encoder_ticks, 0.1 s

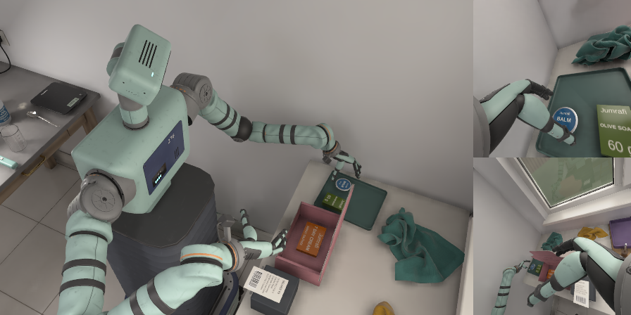R joints 58 74 -24 114 -85 67 -115, 435 -131 486, -26 91 -31, 90 12 -42, 81, tips 13 -10 103, 18 89 104, 3 90 105. L joints 16 28 11 87 42 -74 55, 526 428 63, 18 -26 -95, -82 -57 0, 80, tips 13 7 104, 18 -85 106, 3 -86 106. Torso joints 303. Base. Camera 614 -583 1251, -31 59 -75, 90 44 -3
2706,2892,1778,3348,1082,2815,743,81,13,-10,103,18,89,104,3,90,105,2225,2365,2174,3036,2526,1207,2678,80,13,7,104,18,-85,106,3,-86,106,303,0,0,2048

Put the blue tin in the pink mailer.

2706,2892,1778,3348,1082,2815,743,81,13,-10,103,18,89,104,3,90,105,2225,2365,2174,3035,2524,1211,2677,80,13,7,105,18,-86,105,4,-86,106,303,0,0,2048
